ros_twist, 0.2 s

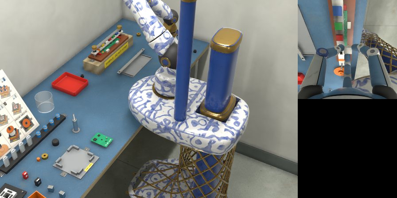R 202 -274 105, 1 -2 -100, -87 50 -2, 19, tips 0 -17 147, 18 11 147, -12 7 145. Base. Camera -530 1265 1275, 37 -67 -64, -87 -48 0

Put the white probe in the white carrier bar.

twist: {linear: {x: 0.085, y: 0.059, z: -0.054}, angular: {x: -0.05, y: 0.01, z: 0.00}}
gripper: {position: 0.004}
thumb: {thumb_x: 0.000, thumb_y: 0.000, thumb_z: 0.000}
index: {index_x: 0.000, index_y: 0.000, index_z: 0.000}
middle: {middle_x: 0.000, middle_y: 0.000, middle_z: 0.000}
cmd_vel: {linear: {x: 0.000, y: 0.000}, angular: {z: 0.00}}
